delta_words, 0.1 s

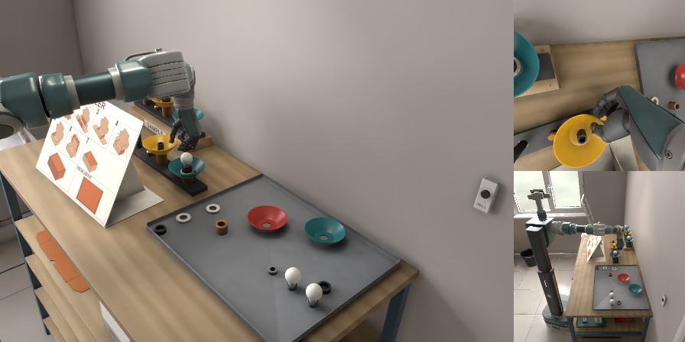R -226 688 1297, -58 81 6, 81 58 -10, 17, tips 15 30 124, 24 63 125, 7 62 125, -10 40 62, -22 40 55. Base. Camera 787, 2 52 86, 100 -3 0

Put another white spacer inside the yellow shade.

R right 11 up 26 near 2 tipaway 0 close 1t500500500i500500500m500500500r500500502l500500501 B500500500
